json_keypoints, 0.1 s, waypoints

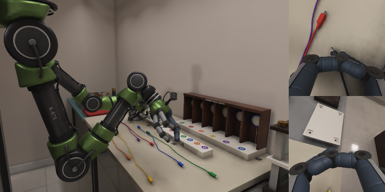R 445 -390 176, -10 -82 -57, -90 -17 40, 0, tips 0 -11 146, 12 -22 97, -12 24 146. L 639 349 5, -46 47 -75, 88 34 -32, 0, tips 0 10 145, 12 21 98, -12 -11 143. Base. Camera 83 -842 419, 48 86 -19, 87 -49 0
{"right": {"points": [456.0, -292.2, 244.8, 453.6, -388.5, 172.4, 435.6, -391.9, 180.3], "thumb": [0.0, -11.1, 145.9], "index": [11.5, -21.7, 97.2], "middle": [-11.5, 24.2, 146.2]}, "left": {"points": [694.2, 292.8, 95.2, 648.0, 352.6, 1.4, 630.3, 345.7, 7.9], "thumb": [0.0, 9.5, 144.9], "index": [11.5, 21.4, 97.5], "middle": [-11.5, -11.1, 143.4]}, "base": [0.0, 0.0, 0.000]}

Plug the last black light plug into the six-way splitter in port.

{"right": {"points": [456.9, -291.9, 244.8, 454.2, -388.1, 172.4, 436.1, -391.5, 180.4], "index": [11.5, -22.1, 98.2], "middle": [-11.5, 24.1, 146.2]}, "left": {"points": [694.6, 293.0, 91.6, 647.7, 352.7, -1.8, 630.1, 346.1, 4.9], "thumb": [0.0, -14.5, 130.4], "index": [11.5, 21.7, 97.8], "middle": [-11.5, 10.9, 131.2]}}
